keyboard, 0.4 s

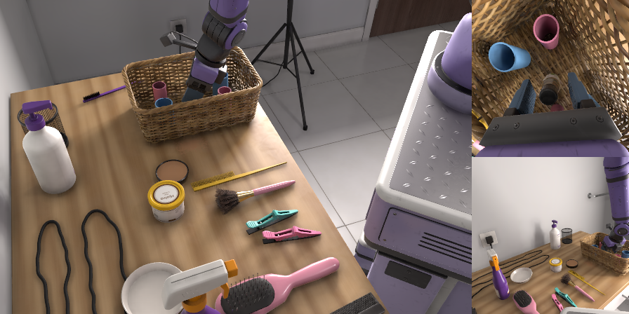R -100 660 884, -41 91 2, 7 0 100, 58. Camera 723, 0 70 71, 100 0 0

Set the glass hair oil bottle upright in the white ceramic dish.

> a2 f8
